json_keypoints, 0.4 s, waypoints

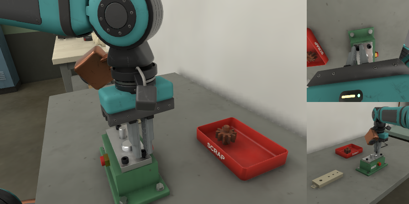R 414 -359 94, -1 0 -100, -99 11 1, 11. Camera 279 -635 323, 47 78 -42, 84 -54 -7
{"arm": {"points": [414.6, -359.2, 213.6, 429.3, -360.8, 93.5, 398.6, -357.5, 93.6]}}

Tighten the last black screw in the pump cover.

{"arm": {"points": [415.3, -358.9, 213.3, 419.7, -367.7, 93.3, 409.6, -350.4, 93.3]}}
